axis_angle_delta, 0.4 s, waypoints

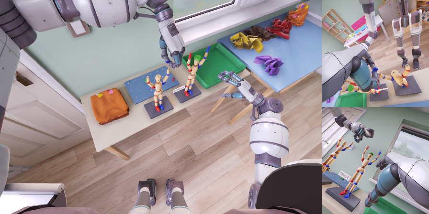R 591 -353 895, 56 66 -50, 33 38 87, 119, tips 21 -14 152, 30 130 154, 6 130 154. L 566 -39 1082, 0 0 -100, 77 64 0, 0, tips 25 -41 133, 28 -67 135, 8 -55 80. Base. Camera 121 1 1508, 47 0 -88, 1 -100 0

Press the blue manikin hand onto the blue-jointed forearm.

right position: 0.0 0.0 -0.1; thumb: 0.0 0.0 0.0; index: 0.0 0.0 0.0; middle: 0.0 0.0 0.0
left position: -0.1 0.3 0.8; rotation: 0.67 0.57 0.48 14.4; thumb: 0.1 -0.3 -0.1; index: 0.1 0.4 -0.1; middle: 0.0 0.0 -0.1
base: 0.0 0.0 0.0
